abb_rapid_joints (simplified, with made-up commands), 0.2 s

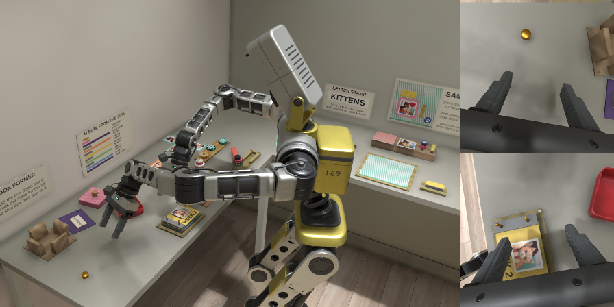R joints 91 27 -103 98 -96 46 7, 475 19 101, 21 47 -86, 92 -40 1, 74. L joints 93 21 -111 67 -114 78 103, 622 222 102, 36 43 -83, 76 -65 0, 66. Torso joints 395. Base. Camera 142 1226 1007, 9 -86 -50, -99 -11 3
T_ROB_R: MoveAbsJ [90.5,26.7,-103.5,98.2,-95.5,46.1,7.1], v10, fine, tool0;
T_ROB_R: g_MoveTo 73.8;
T_ROB_L: MoveAbsJ [93.0,20.8,-111.1,67.1,-114.3,78.2,103.0], v10, fine, tool0;
T_ROB_L: g_MoveTo 66.1;
Set_torso [395.0];
Set_base [0.0,0.0,0.0];

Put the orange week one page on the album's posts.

T_ROB_R: MoveAbsJ [89.6,34.4,-102.4,97.7,-90.0,46.0,-4.0], v300, fine, tool0;
T_ROB_L: MoveAbsJ [93.1,20.8,-111.1,67.2,-114.3,78.3,103.0], v10, fine, tool0;
Set_torso [394.2];
